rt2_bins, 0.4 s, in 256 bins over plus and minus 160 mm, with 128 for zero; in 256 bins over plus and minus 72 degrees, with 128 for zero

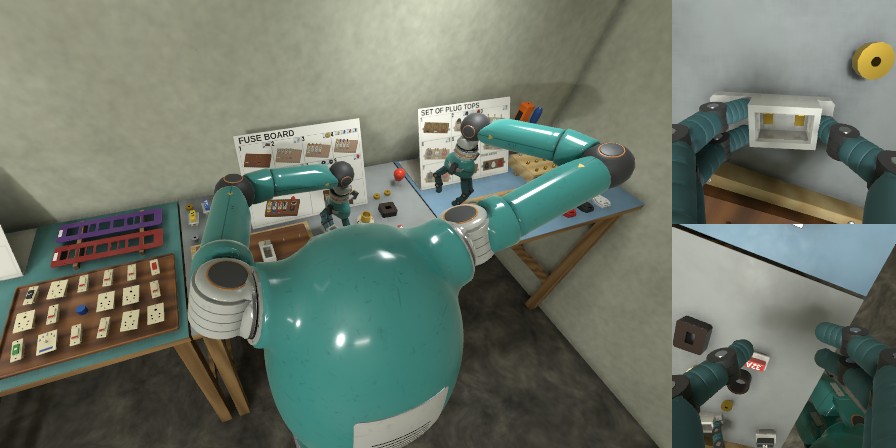R 304 -446 172, 1 0 -100, -92 -38 -1, 47, tips 0 -33 145, 12 32 147, -12 32 147. L 387 -115 27, 1 0 -100, -93 -36 -1, 46, tips 0 32 145, 12 -31 146, -12 -31 146. Base. Camera -309 201 856, 63 -28 -72, -35 -93 6

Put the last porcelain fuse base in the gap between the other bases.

0 128 128 128 128 128 128 159 128 128 128 128 128 128 128 128 128 128 130 139 128 128 128 194 128 127 128 128 130 127 128 130 127 128 128 128
